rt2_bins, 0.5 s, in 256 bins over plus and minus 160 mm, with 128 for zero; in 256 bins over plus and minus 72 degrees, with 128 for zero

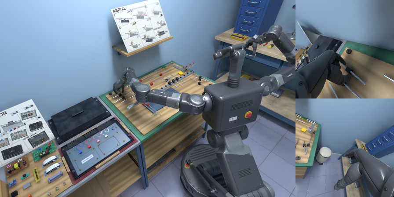R 360 -357 1125, 10 -1 -99, 99 -10 10, 96, tips 15 -12 123, 21 106 124, 4 106 125, -13 107 122, -28 104 102. L 579 629 850, 0 0 -100, -11 -99 0, 22, tips 15 -21 124, 15 -73 126, 6 -43 74, -10 -40 66, -21 -39 59. Base. Camera -572 654 1739, 73 -17 -66, -28 -96 -6

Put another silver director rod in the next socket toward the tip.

0 128 128 128 128 128 128 0 128 128 128 128 128 128 128 128 128 128 128 128 128 128 128 128 128 115 128 128 128 223 128 124 128 128 134 128 128 128 128 128 128 128 128 128 128 128 128 128
